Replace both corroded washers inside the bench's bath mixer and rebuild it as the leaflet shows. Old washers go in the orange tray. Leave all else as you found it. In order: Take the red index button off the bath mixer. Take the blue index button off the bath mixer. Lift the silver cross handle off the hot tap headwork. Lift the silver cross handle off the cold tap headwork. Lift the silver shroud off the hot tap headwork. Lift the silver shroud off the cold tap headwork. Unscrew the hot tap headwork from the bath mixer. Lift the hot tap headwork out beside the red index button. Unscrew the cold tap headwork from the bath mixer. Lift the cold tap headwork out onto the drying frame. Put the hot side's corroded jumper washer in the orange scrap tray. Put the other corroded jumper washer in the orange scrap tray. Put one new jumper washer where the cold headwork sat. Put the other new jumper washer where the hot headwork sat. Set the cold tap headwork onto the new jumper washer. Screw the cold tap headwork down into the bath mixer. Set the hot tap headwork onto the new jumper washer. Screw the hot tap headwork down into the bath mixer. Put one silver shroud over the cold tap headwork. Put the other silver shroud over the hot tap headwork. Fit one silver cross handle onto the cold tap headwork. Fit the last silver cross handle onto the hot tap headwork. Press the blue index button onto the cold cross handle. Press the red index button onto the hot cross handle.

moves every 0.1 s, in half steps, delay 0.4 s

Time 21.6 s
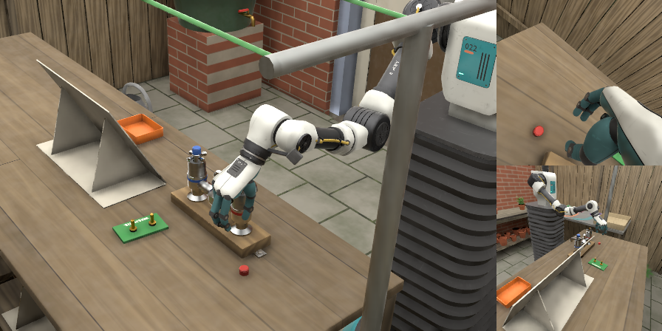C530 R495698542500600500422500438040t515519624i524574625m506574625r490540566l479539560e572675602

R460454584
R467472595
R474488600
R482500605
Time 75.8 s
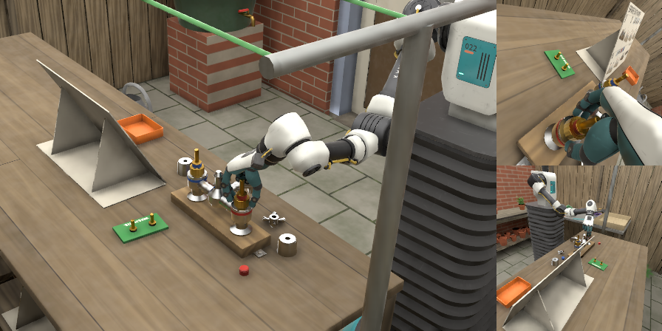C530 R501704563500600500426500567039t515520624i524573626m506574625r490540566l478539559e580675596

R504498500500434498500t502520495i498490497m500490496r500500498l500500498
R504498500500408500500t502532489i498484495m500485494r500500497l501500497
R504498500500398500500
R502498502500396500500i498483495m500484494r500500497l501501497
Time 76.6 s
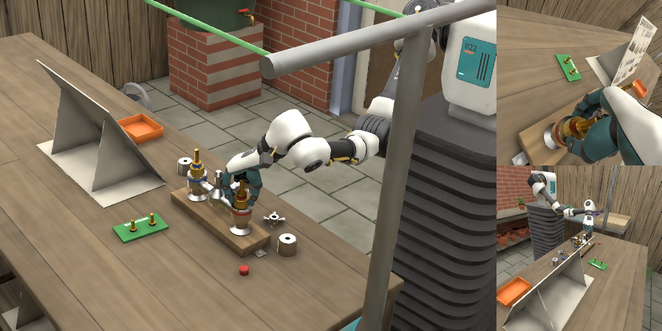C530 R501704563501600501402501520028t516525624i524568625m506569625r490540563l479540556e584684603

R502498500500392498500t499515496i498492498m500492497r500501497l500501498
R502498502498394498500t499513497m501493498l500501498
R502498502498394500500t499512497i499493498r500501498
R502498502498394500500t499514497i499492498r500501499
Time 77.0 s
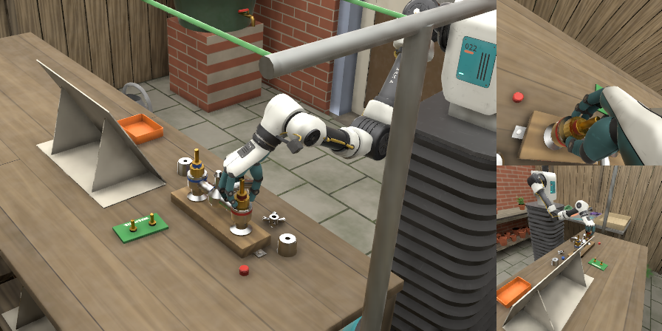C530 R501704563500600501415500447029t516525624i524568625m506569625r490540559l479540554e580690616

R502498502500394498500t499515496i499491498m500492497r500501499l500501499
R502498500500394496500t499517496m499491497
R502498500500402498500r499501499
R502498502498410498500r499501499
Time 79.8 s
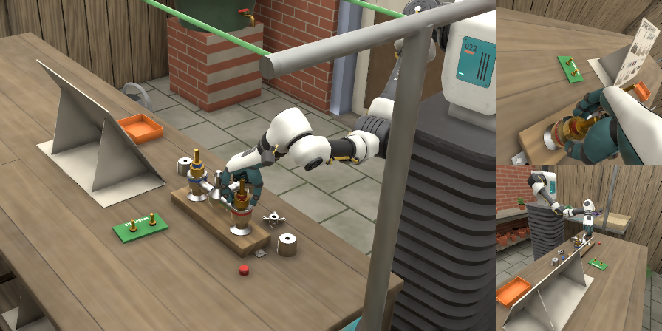C530 R501704563500600499415500552040t515519624i524574626m507574626r490540566l479539560e582679599

Rt502517496i499491498m499492497r500501498l500500498
R504498500500502500500t503529491i498485496m499487495r500500497l500500497
Rt503529490m499487495l501500497
Rt503528491i498485496r500500497l501500497
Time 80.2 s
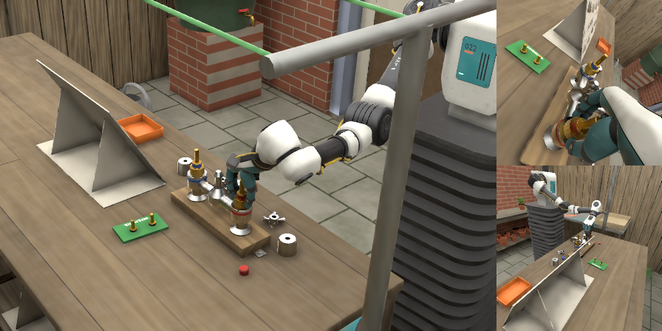C530 R500704563500600500447500585032t514523625i524569626m507570626r490540566l479539560e575667593

R502496500500498500500t502522493i498487496m500490496r500500497
R502496500500482500500t502517496i499490498m501492498l500500498
R502498500500462500500t501512497i499492498m501495499r500500497l500500498
R504498500500434500500t501510498i499493499m500496499l500500498
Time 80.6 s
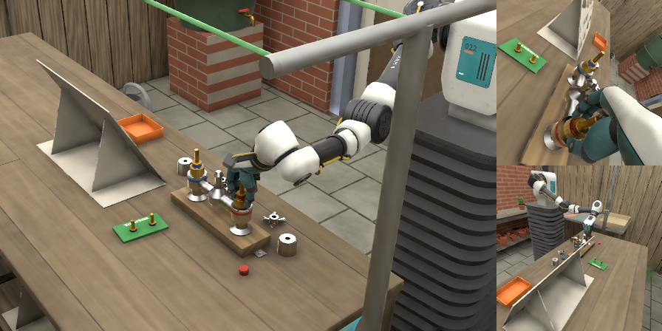C530 R501704563500600500448500585028t515525624i524568626m505568625r490540563l479539557e575667593

R502498500500410500500t501509498i499494499m500496499r500501497l500501498
R502498500500398500500t501508499l500501498
R504498500500394500500t500509498i499493498
R504498500500394500500t500510498r499501499l500501499
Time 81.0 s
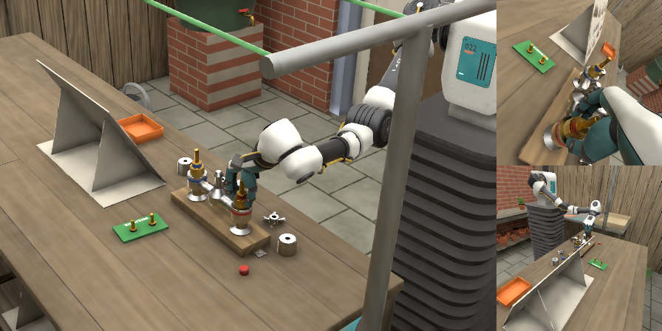C530 R501704563500600500427500569029t515524624i524569626m506569625r491540559l479539554e579674596

R504498500500394500500r499501499l500501499
R502498500500394500500t500511497i498492498
R502498500498392500500t500512497m500495498r500501499l500501499
R504498500498394500500t500513497i499491498m500494498
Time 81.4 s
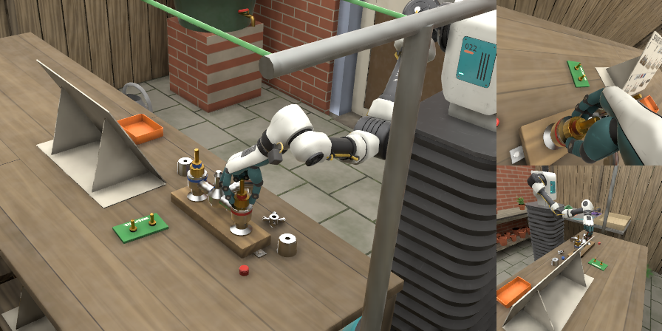C530 R501703563500600500400500502030t515524624i524569626m506569625r490541557l479540552e585687606

R504498500500394498500t500515497i499490498m500493498r500502499
R502498500500394498500t500516496i499489497
R502498500500394498500
R504498500500394498500t501515497i498491498m500494498
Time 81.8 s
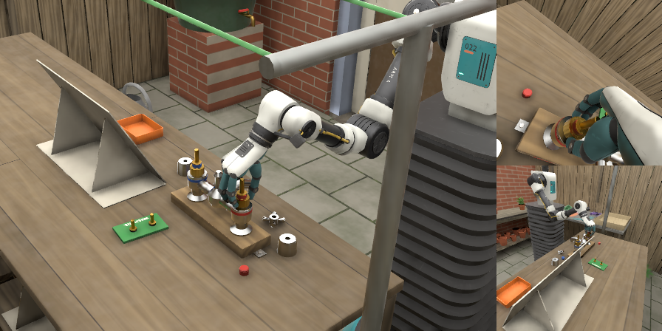C530 R501703563499600500427500432030t515524624i524569626m506569625r490542556l478542551e577690620

R502498500500394498500t501513497i498492498
R502498500498402496500m500495498
R502498500500412498500t501512497i499492498
R502498500500420500500t500507498i500496499m500498499
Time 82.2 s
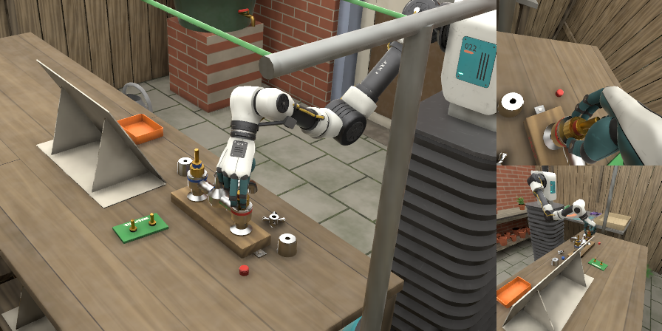C530 R501703563499600501494501400029t514524624i524568625m506568625r490543556l478542551e563682626

R502498500500436500500t500501500i500499500m500499500
R502498500500466500500t500498500i500502500m500502500
R504498500500506500500t500496500i499504500m500504500
R504498502500542500500t499495500i500506500m500506500r500499502l500499501
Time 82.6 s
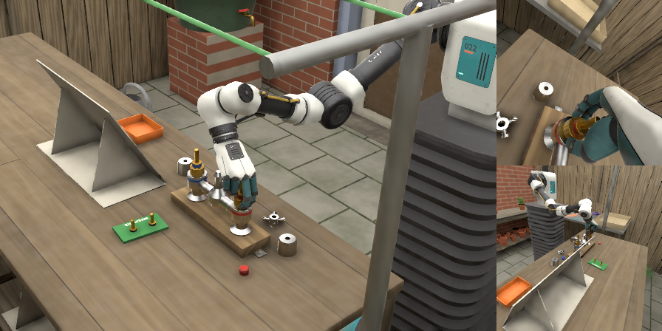C530 R500703563500600500556500417030t515524624i524568626m506568625r490543556l478542551e553666617

R504498502500566500500r500498504l500499504
R504498500500580500500t500499500i500502500m500502500r500497505l500499503
R504498500500590500500r500498506l501499505
R504500498500600502500r500500504l500500503
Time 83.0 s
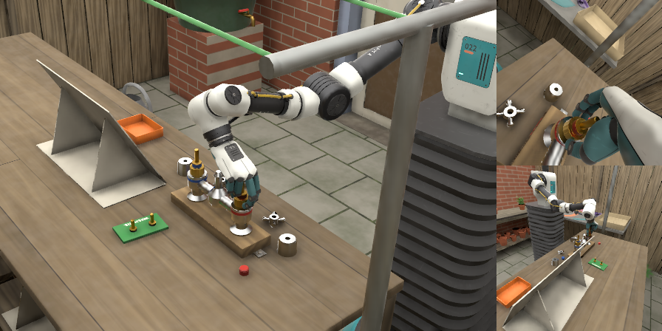C530 R500703564500600500552500415039t515519624i524574626m506573625r490543557l478541551e553665617

R504500498500604502500r500500504l500500503
R504500498500606500500l500500502
R502498498500606500500r500500502
R502498498500606500500
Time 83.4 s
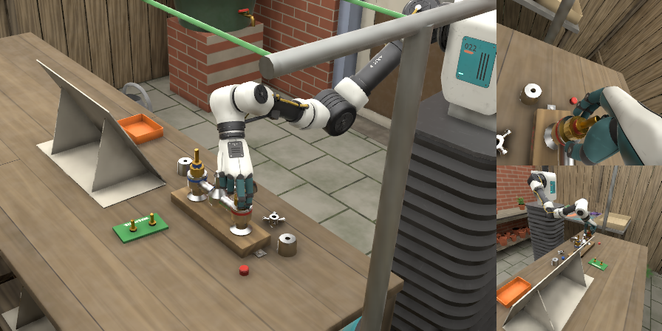C530 R501703564500600501498501400041t515519624i524575626m506575625r490540563l478540556e562681626

R502498498502606500500r500500501l501500501
R502500498502606500500
R502500496504606500500
R502500496504606500500l500499501
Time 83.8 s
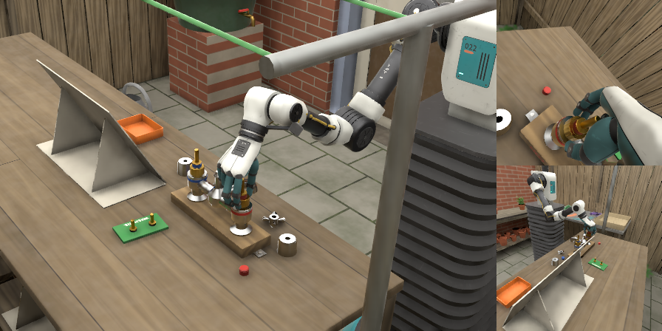C530 R501703564501600499429500429041t515519624i524575626m506575625r490541565l478540558e576690621

R502500496504606500500
R502500498504606500500
R502498498502606500500
R502498498502602500500t500505500i500494500m500496500
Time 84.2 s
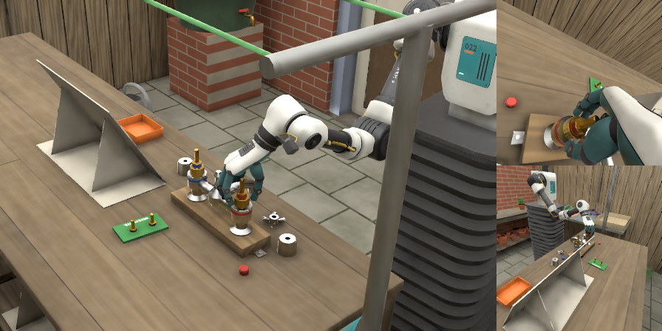C530 R501703563501600499400501497041t515519624i524575626m506575625r490540566l479540559e584687607

R502496500502586500500m500495500
R502496500502558500500i500494500
R504498500500516500500t500504500i500498500m500496500
R504498500500474500500t501510498i499494499m500496499r500500499l500500499
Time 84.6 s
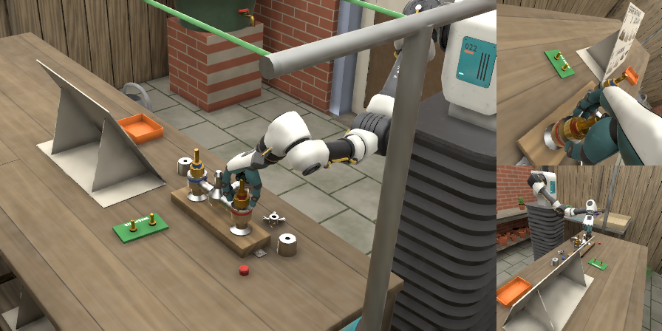C530 R501704563500600499426501567039t515520624i524574626m506574625r490540566l479539560e579675596

R504500500500436500500t502521494i498488497m500491497r500500497l501500497
R504498500500410500500t502526492i498485496m500489496
R502498500500398500500t501519495i499488497m500492497r500500497
R502498500500396500500t500519494i499487496m500491496r500500497l501500498
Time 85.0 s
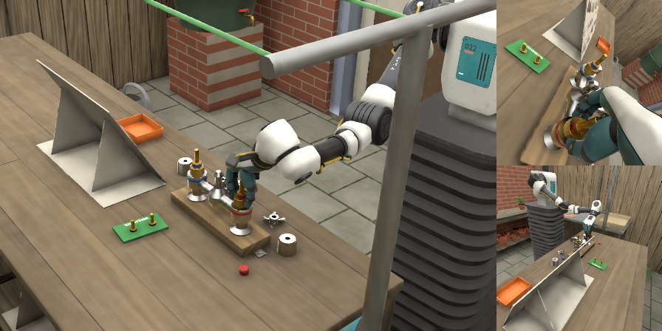C530 R501703563500600500437500578031t515524624i524570626m506570625r490540566l478539559e577671594

R502498500500394500500l501500498
R502498500500394500500t500518495i498489497m500492498r500500497l500500498
R502498500500394502500t501517495i498490497m500493498r500500497l500500498
R502498500500394500500
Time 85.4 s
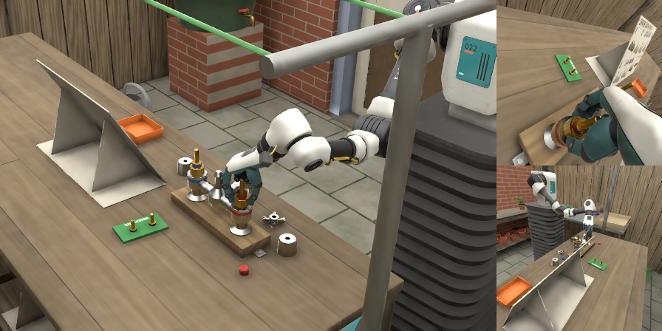C530 R501703563501600500402501520029t516525624i524569626m506569625r490540562l479539556e584684603

R502498500500394500500r500501497l500501498
R502498500498394498500
R502498500498394498500t501519494i499489497
R502498500500394498500t501520494m500492497r499501499l500501499
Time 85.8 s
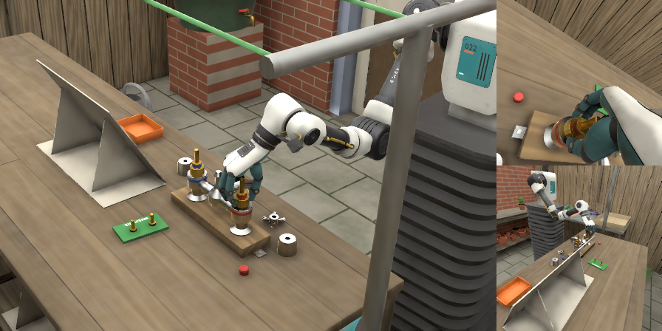C530 R501703563500600501415500447029t515525624i524569625m505569625r490540559l479539554e580690616

R502498500500394498500
R502498500498396498500t501521494i498488497r499501499l500501499
R502498500498402498500r500502499l500501499
R502496500498410500500
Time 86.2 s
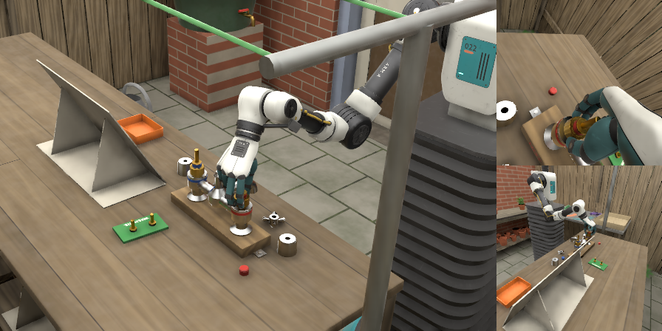C530 R501703563499600501475501403029t516525624i524568625m505569625r490541557l479540552e566685626

R502496500500420500500t500512497i499493498m500495498r500501500
R502496498500436500500t500501500i500499500m500499500r500499501l500499501
R502496498500456500500t500498500i500502500m500502500
R504496500500478500500t500496500i500504500m500504500r500499500
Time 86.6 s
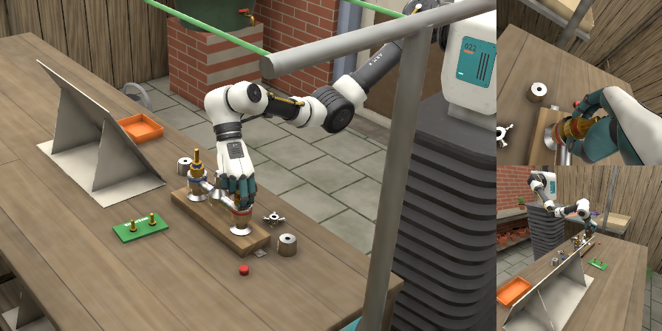C530 R500703563500600500544500410028t516525624i524568625m505568624r490543556l478542551e555670620

Rm500504500
hold
Ri500502500r500499502l501500502
Rt499499500m501501500r500497503l501499504
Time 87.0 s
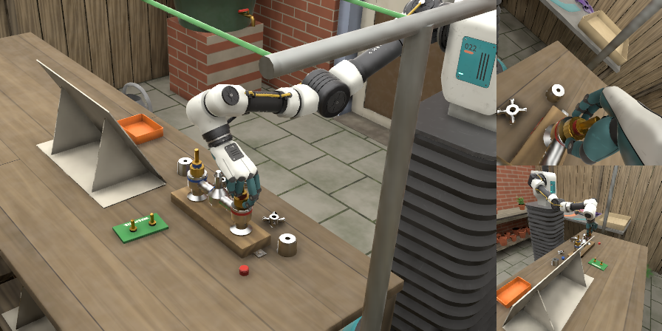C530 R501703563500600500571500430034t516522624i524571625m505570625r490542557l478541552e551657612

Rr500499506l501499503
R500500500l501498503
Rr500500503l501498503
Rr500500502
Rr500500502l500500502
